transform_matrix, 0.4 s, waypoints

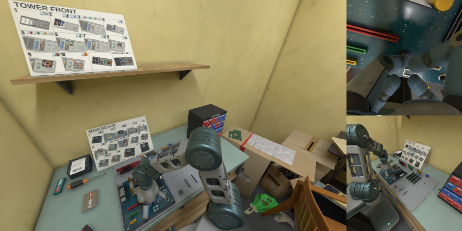R 351 70 47, 0 0 -100, -49 -87 0, 1, tips 0 1 157, 21 0 124, 0 21 125, -21 0 124. Base. Camera 19 118 739, 76 -44 -48, -50 -87 0
matrix: 0.871 -0.492 -0.002 0.351 -0.492 -0.871 0.001 0.070 -0.002 0.000 -1.000 0.047; gripper: 0.001; thumb: 0.000 0.001 0.157; index: 0.021 0.000 0.124; middle: 0.000 0.021 0.125; ring: -0.021 0.000 0.124
base: 0.000 0.000 0.000

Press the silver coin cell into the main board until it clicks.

matrix: 0.871 -0.491 -0.003 0.351 -0.491 -0.871 -0.001 0.071 -0.002 0.003 -1.000 0.033; middle: 0.000 0.021 0.124; ring: -0.021 0.000 0.125
